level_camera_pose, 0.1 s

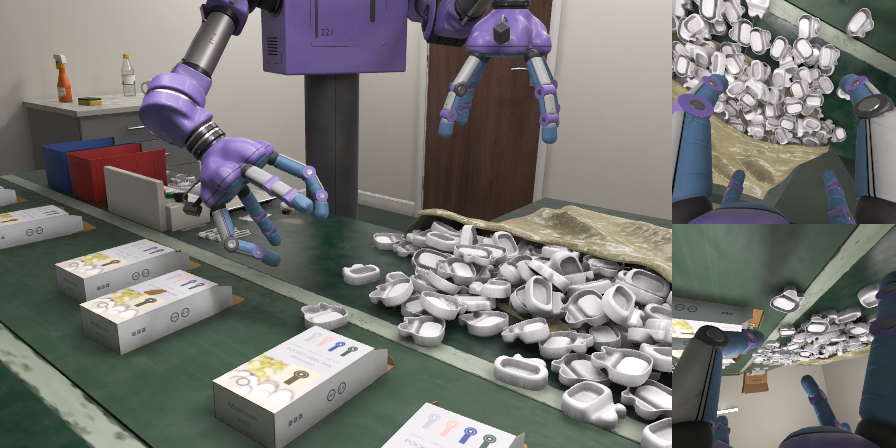R -63 291 888, 69 70 -18, 68 -56 48, 84, tips 0 -52 179, 146 0 158, 0 52 179, -146 0 158. L 275 141 1014, 0 100 0, -91 0 -42, 195, tips 0 110 179, 110 0 179, 0 -110 179, -110 0 179. Camera 447, 0 30 95, 100 0 0
R484573472569570482568444548084t500500500i500500500m500500500r500500500 L569535503500600500409500458195t500500500i500500500m500500500r500500500

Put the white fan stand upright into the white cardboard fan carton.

R486576470557581485576454546084m500501500
